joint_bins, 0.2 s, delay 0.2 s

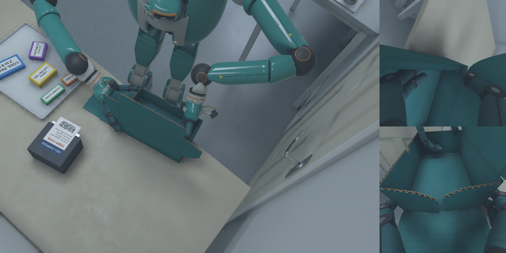R joints 53 42 -50 96 95 -42 45, 474 29 878, 12 86 -50, 99 -13 1, 126, tips 0 -88 137, 12 84 140, -12 82 142. L joints 80 71 -82 124 38 -71 -85, 519 245 911, 64 10 -76, 75 14 65, 57, tips 0 38 146, 12 -36 147, -12 -37 146. Torso joints 472. Base. Camera 992 248 1963, -45 0 -89, -34 93 17

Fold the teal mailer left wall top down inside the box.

128 128 128 128 128 128 128 254 128 123 124 128 133 125 128 135 123 128 128 128 128 128 128 128 80 128 128 128 128 128 128 128 128 128 128 128 128 128
